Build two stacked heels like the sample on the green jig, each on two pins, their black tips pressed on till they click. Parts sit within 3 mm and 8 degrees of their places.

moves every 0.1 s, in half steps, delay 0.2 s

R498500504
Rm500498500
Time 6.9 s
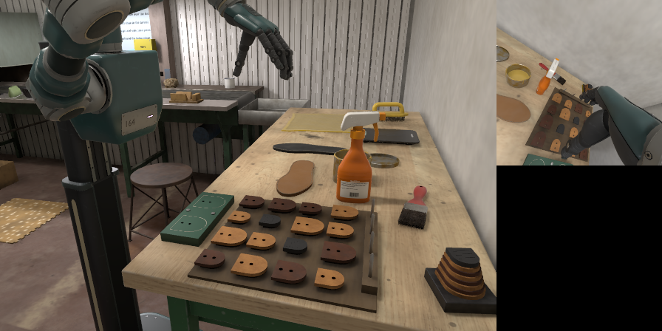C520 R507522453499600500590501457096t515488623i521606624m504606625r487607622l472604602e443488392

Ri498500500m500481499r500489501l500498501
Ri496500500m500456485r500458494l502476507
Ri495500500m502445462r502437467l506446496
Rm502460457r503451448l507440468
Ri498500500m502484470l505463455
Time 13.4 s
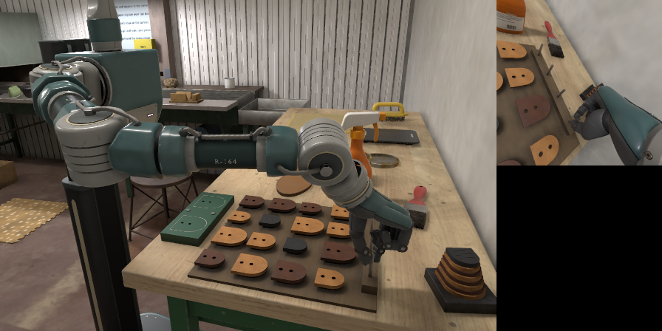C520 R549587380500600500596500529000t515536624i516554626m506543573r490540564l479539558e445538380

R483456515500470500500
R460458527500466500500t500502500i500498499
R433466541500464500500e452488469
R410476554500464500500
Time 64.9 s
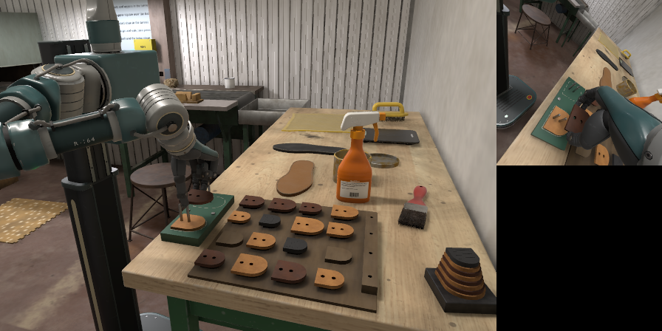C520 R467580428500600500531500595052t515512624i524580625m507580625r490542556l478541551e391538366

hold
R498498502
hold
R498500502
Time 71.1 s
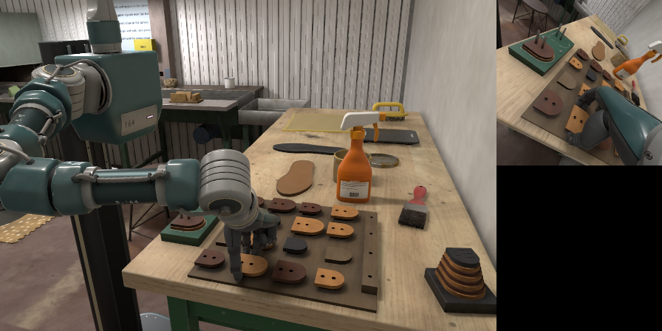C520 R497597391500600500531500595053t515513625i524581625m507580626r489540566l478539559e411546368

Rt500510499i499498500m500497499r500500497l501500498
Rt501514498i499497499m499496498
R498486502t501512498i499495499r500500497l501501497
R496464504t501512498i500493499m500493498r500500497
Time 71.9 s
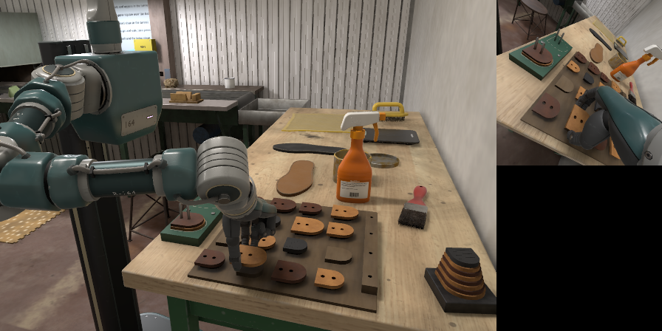C520 R496591393500600500531500595049t515515624i524579625m506579625r490540562l479540556e410544367

R426462589
R424470591t500513499r500501498l500501498e446482498
R422480592e448480500
R422490592r500501498e452482501
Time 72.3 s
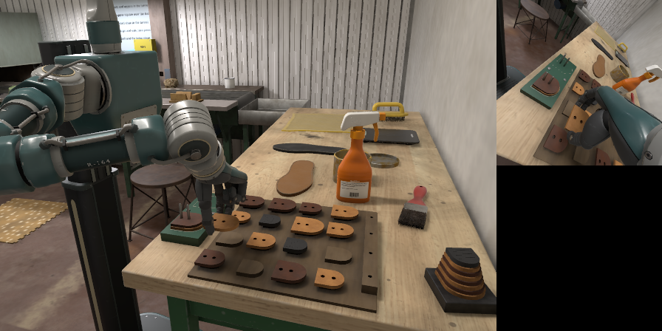C520 R482582408500600500531500595049t515514624i524578625m507578625r490541558l479540553e399541366

R431502581
R450514560
R470518536r499501499l500501499
hold
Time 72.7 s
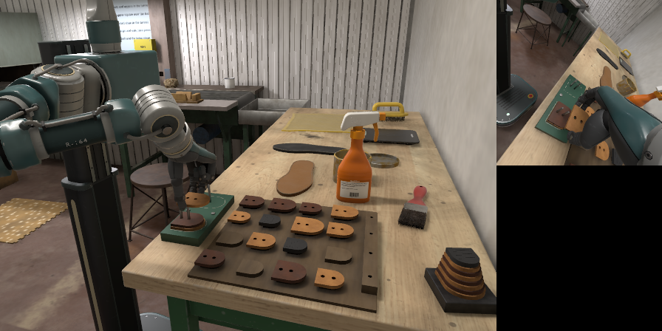C520 R467580425500600500531500595049t515514625i524578625m507578625r490542556l478541552e390537366

hold
R500500502
hold
hold
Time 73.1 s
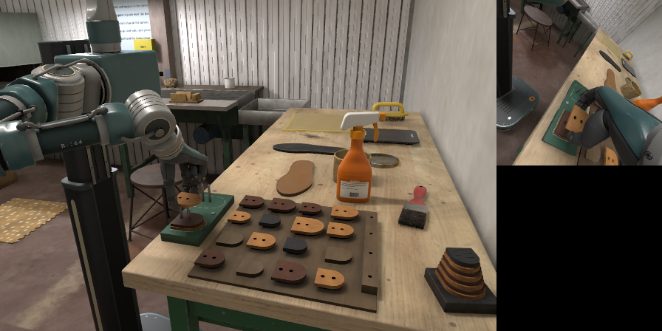C520 R463582429500600500531500595049t515514625i524578625m507578625r490543556l478542551e388538366

hold
R498504502
R498508500
R498512500t502513499r500501500
R498514500
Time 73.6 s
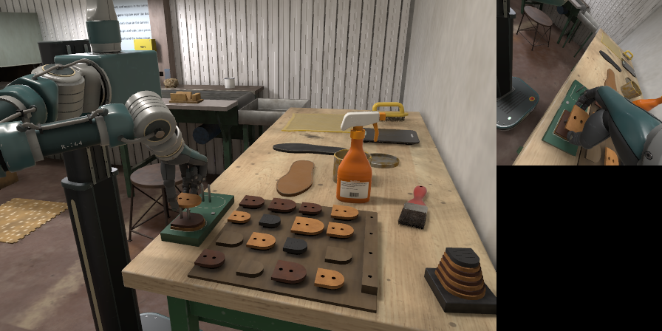C520 R463583429500600500531500595049t515514625i524578625m507578625r490543556l478542551e388538366

R498520502
R500528502
R500532504
R498530504
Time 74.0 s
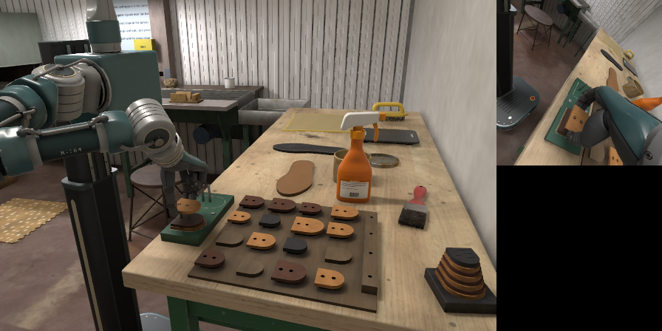C520 R463586429499600500531500595049t516514625i524578625m507578625r490543556l478542551e387539366

R498518502
hold
R500500502
Rt500512498
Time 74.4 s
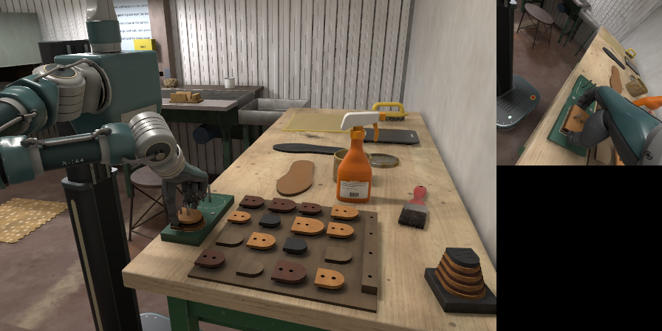C520 R463591429500600500531500595049t516514625i524578625m507578625r490543556l478542551e387540367

hold
hold
Rt500506500i500497500m500497500
Rt500500501i500501500m500499500
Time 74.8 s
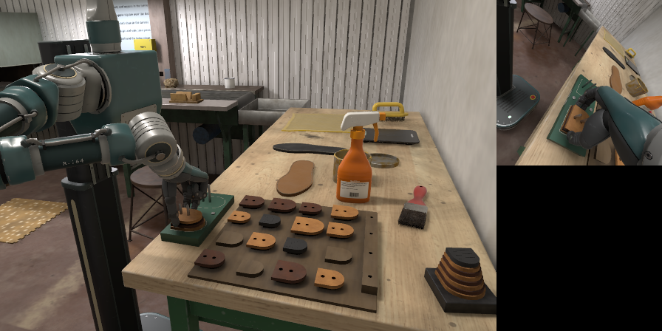C520 R463591429500600500531500595049t515514624i524578625m507578625r490543556l478542551e387540367

Rt500499500m500501500
Rt500499500i500502500m500502500
Rt500499500i500502500m500503500
Rt500498500i500503500m500503500
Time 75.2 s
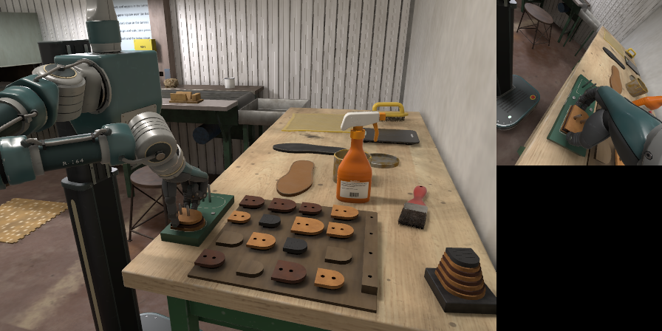C520 R463591429500600500531500595053t515512625i524580625m507580626r490543556l478542551e387540367

Rt500496500i500505500m500505500r500498504l500499503
Ri500504500r500499503
Rr500498507l501498506
Rr500500504l501499503
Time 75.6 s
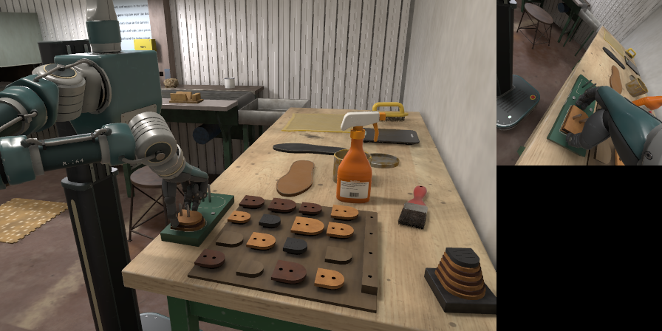C520 R463591429500600500531500595060t515509625i524584625m507584626r490542558l478541552e387540367

R498488504r500500504l500500503
R498466504t500500499r500500502l500500502
R508450495i500498500m500499499r500499503l501499503
R527444480t500505500i500496500m500496499r500499501l501499501
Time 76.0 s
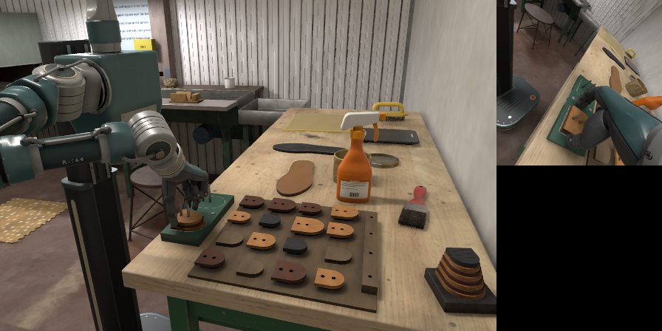C520 R463590429500600500531500595063t515508625i524585625m507585626r490541563l478540557e387540367

R548456463t500501500i500499500m500499500r500500501l501500501
R568476445r500500501l500500501
R580494432e554504498
R583502428
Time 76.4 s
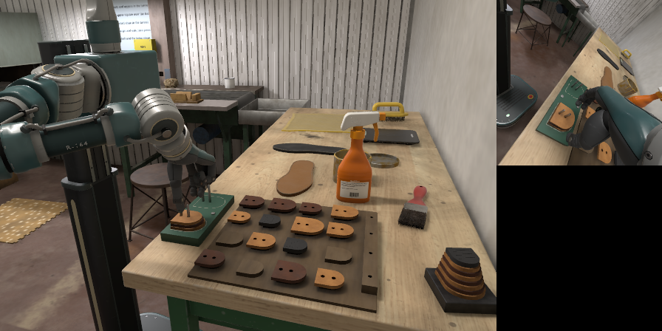C520 R469580423500600500531500595058t515510624i524583625m507583625r490541565l479539559e390539366

R581506430
R581512432
R581518430
R579524430
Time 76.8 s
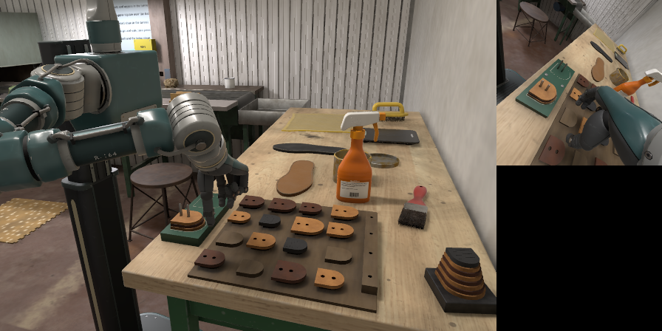C520 R486581409499600501531499595060t515509624i524584625m507584625r490541566l478539560e402540366

R578528432e573510515
R578528434e575506519
R568526443e574506521
R553520456e560504520
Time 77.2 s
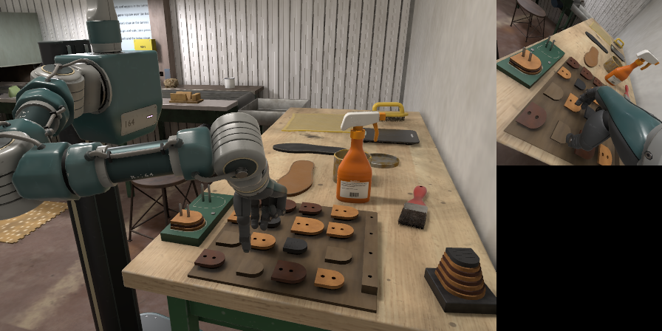C520 R503586394499600501531499595060t515509624i524584625m507584625r490541566l478539560e416543368

R532512474
R513504489
hold
hold
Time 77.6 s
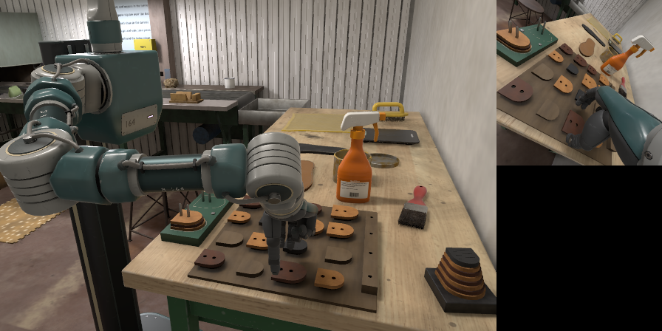C520 R513590386500600501531499595060t515509624i524584625m507584625r490541566l478539560e428544372

hold
R502512504
R504524504t500501500i500499500
R502532504t500506500i500497500m500497499r500500499l501500499
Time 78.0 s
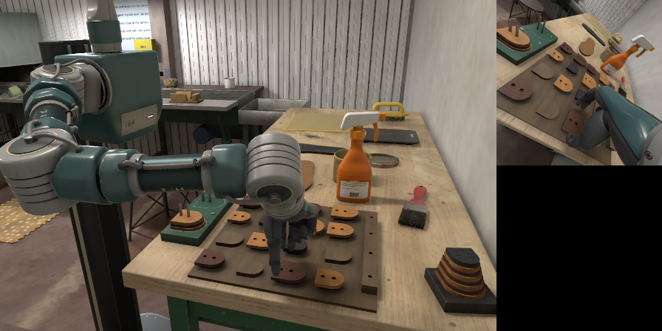C520 R513590386500600500531500595060t515509624i524584625m507584625r490541566l478539560e428544372

R500528504t500503500m500498500r500499500l501500500
R498520502t500505500i500495500m500495500
Rt500504500i500495500m500495500r500500501
Rt500504500i500495500m500495500
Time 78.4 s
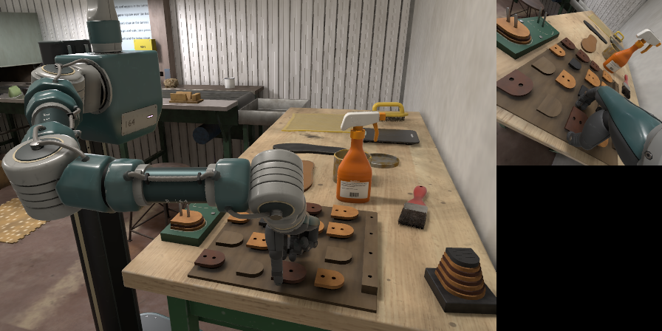C520 R514596386500600500531500595054t515513624i524581625m507582625r490540566l479539559e429546373

Rt500501500i500499500m499500500
Rt500506500i499499500m500499500r500500499l500500499
Rt501510499i499497500m500497499r500500497l500500497
Rt501511499i499495500m500495499
R498488504t501511498i500493499m500493498r500500497l501500497
R498470504i500492499m500493499r500500497
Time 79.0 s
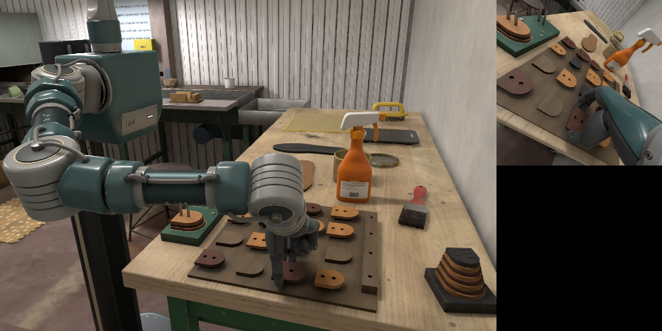C520 R514597386500600500531500595048t515516624i523578625m506579625r490540565l479539559e429547373

R485454517t500511499r500500497l501501498
R460452537i499494499r500500497l500500498
R436458557
R424468565t501513498m499495499r500501497l500500498e426486477
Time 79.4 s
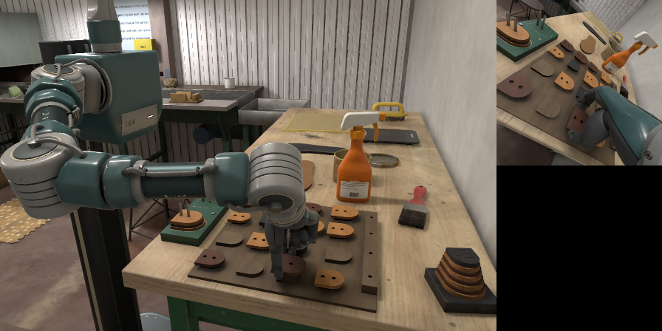C520 R513592387500600500531500595046t515516624i524577625m507577625r490540561l479539555e428545372

R421474572
R421476574
R419478574r500501498l500501499
R419478572
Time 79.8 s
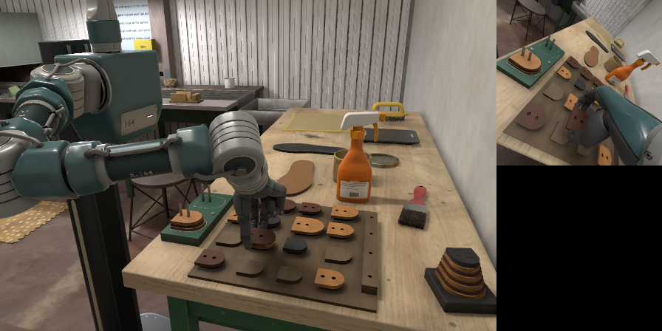C520 R499585398500600500531500595046t515516624i523577625m506577625r490541558l479540553e414543368

R419480572
R419484574r499501499l500501499
R419490574e442482498
R419496572
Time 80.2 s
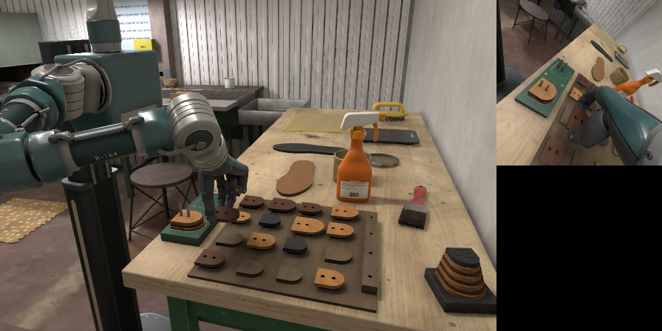C520 R482581412500600500531500595046t515516624i523577625m506577625r490541557l478541552e400541366

R430504561
R451514544
R474516526
R489510513
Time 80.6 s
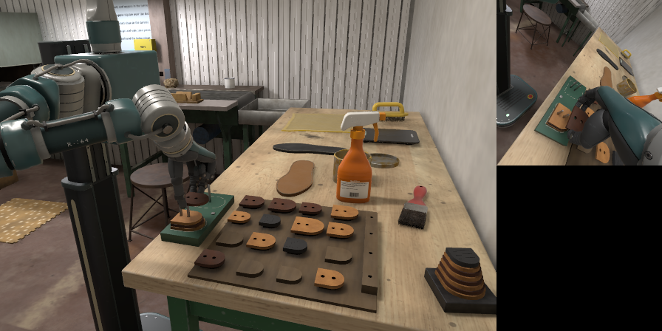C520 R466580426500600500531500595046t515516624i523577625m506577625r490542556l478542551e390538366

hold
hold
R498502502500498500500
R496506500
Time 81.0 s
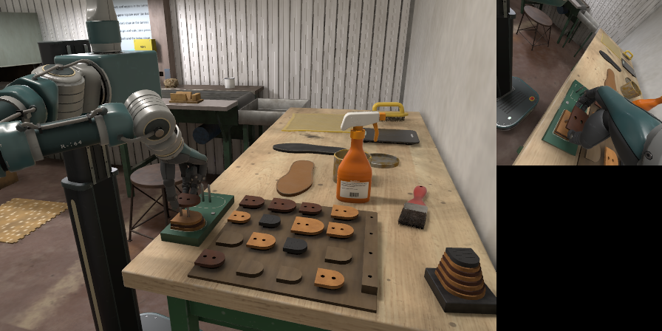C520 R463582429500600500531500595046t515516624i523577625m506577625r490542556l478542551e387538366

R496510500500498500500
R498514502
R500520504
R500524504
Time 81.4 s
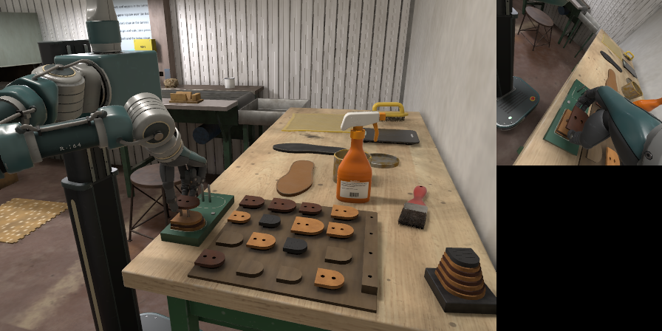C520 R463584429500600500530500595046t515516624i523577625m506577625r490542556l478542551e387538366

R498526502
R498524502
R498516502
hold
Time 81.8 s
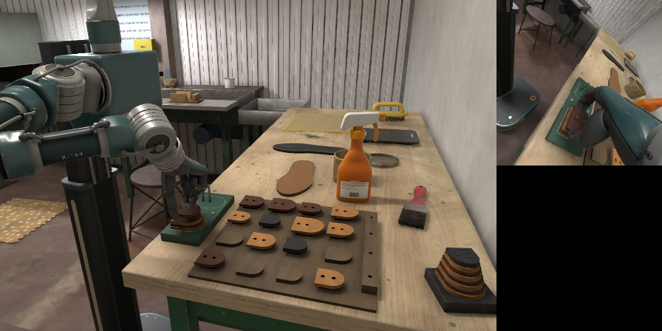C520 R463589429500600500530500595046t515516624i523577625m506577625r490542556l478542551e387540367

hold
hold
Rt500506500i500497500m500497500
Rt500499500i500499500m500499500
Ri500501500m500501500
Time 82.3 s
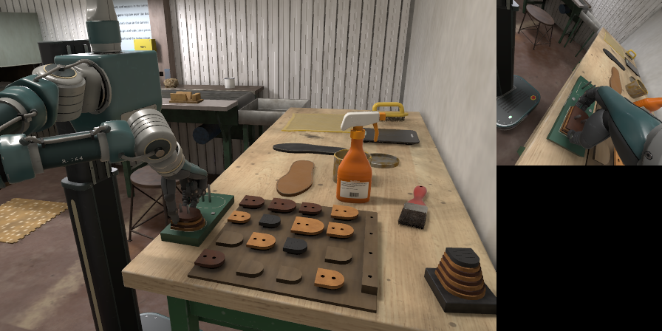C520 R463590429500600500530500595046t515516624i523577625m506577625r490542556l478542551e387540367

Rt500499500i500502500m500502500
Rt500499500i500503500m500503500
Rt500498500i500503500m500503500
Rt500496500i500504500m500504500r500500503l500499501
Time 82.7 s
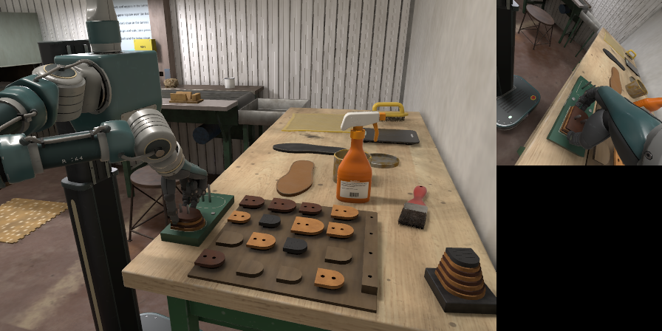C520 R463590429500600500530500595051t515514624i523579625m506579626r490542556l478542551e387540367

Rr500499504l501498505
Rr500498507l500499504
Rl500499503
R500488504r500500503l500500502
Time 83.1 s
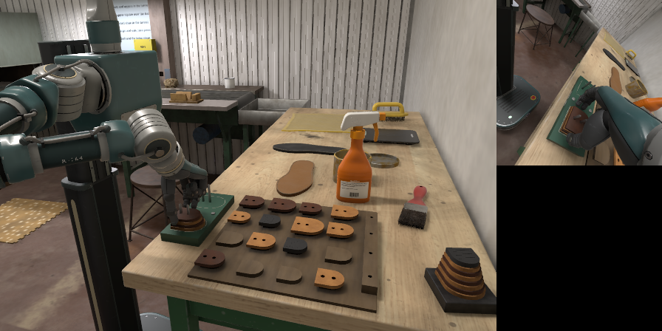C520 R463590429500600500530500595058t515510624i523583625m506583626r490541559l478540554e387540367

R500466504r500500502
R514452497t500501500i500499500m500499500r500500502l501499503
R537452485r500500502
R566468473l501500502
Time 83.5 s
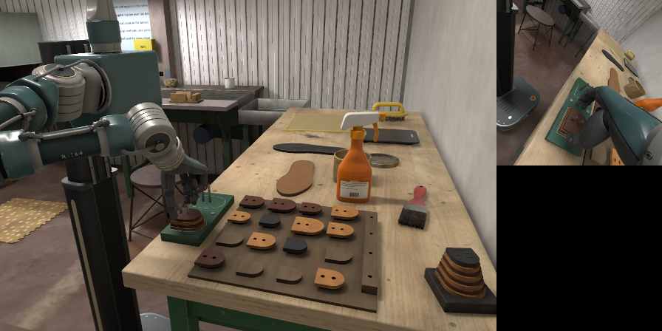C520 R463586429500600500530500595059t515510624i523583625m506583626r490540564l478540557e387540367

R588486464r500500501e568506497
R597506459
R597518459
R594528461498502498500
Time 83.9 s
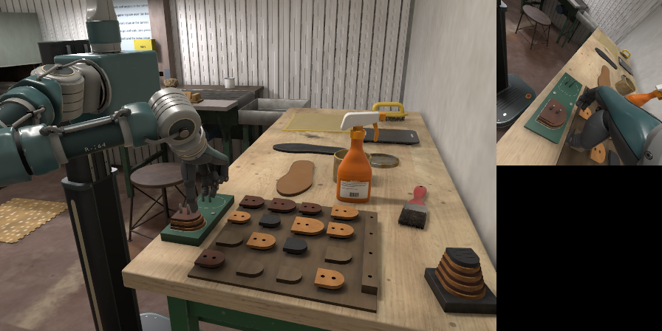C520 R477581422499600501530500595057t515510624i523583625m506583626r490540566l479539559e397540366

R592534462
R578534467
R560528474e549512513
R537518485e531502508
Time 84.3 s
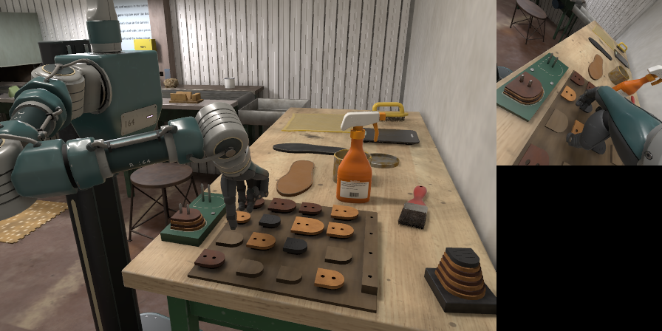C520 R496587414500600500531500595057t515510624i523583625m506583626r490540566l479539559e412544368

R516506495
R502500502500502500500
hold
hold
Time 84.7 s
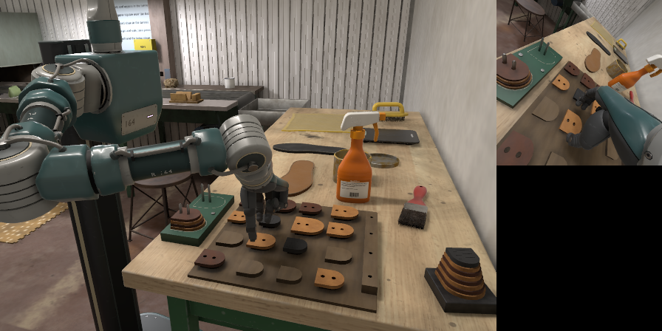C520 R503590411500600500531500595057t515510624i523583625m506583626r490540566l479539559e419545370

R496512502
R494526502t500502500i500498500m500498500
R494534502t500504500m500498499
R496530502500498500500t500502500i500498500m500498500
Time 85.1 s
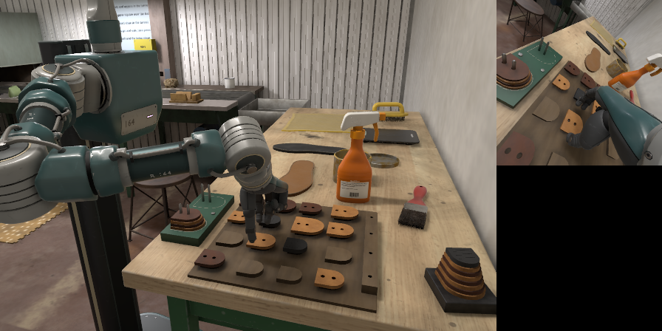C520 R503591411500600500532500595057t515510624i523582625m506583626r490540566l479539559e419546370

R498520502t500505500i500495500m500495500
hold
Rt500504500i500495500m500495500
Rt500504500
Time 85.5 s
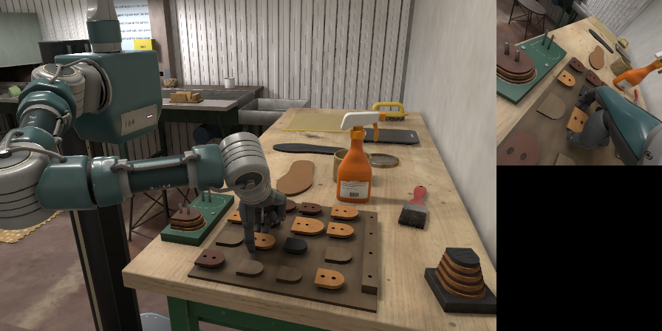C520 R502597411500600501531499595048t515515625i523578625m506578625r490540566l479539559e418548370

Ri500499500
Rt501508499i500498500m500497499r500500498l500500498
Rt501512498i500495499m500495498r500500497
R498490502r500500497l501500497
R498470504t500512498i499493499m500493498r500500497
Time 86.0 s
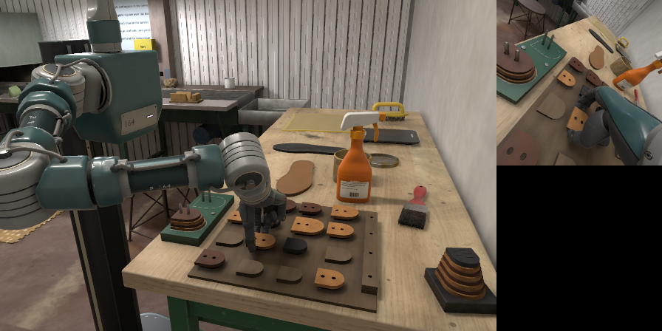C520 R502597411500600501531499595044t515517625i524576626m506576626r490540565l479539558e418548370

R483452511m500493499r500500497l501501498
R457444523r500500497l500500498
R430446535t501512498r500500497l500500498
R415452542
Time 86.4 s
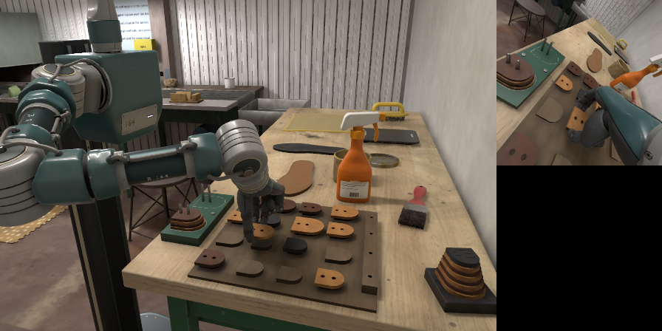C520 R500590412500600500531500595043t515517624i523576625m506575625r490540561l479540555e418547369

R407462547500500500500r500501497l500501498e429472487
R405470547
R405478547
R405490547i500494499r500501499l500501499
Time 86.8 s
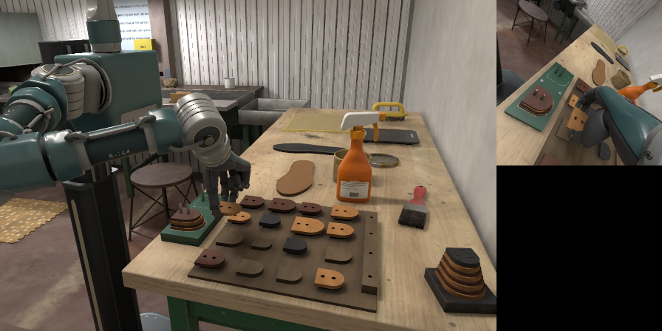C520 R483582420500600500531500595043t515517624i523575625m506575625r490541558l478540553e405542367

R419502542
R440514530
R467516518r500501499l500501499
R487510509
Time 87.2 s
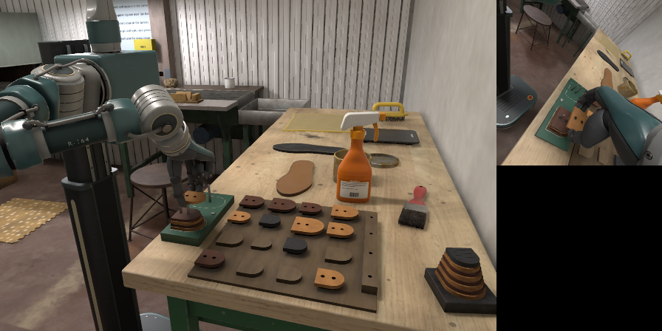C520 R465580428500600500531500595043t515517624i524575625m506575625r490542557l478541552e391538366

hold
hold
hold
R498504502
R498508502500498500500
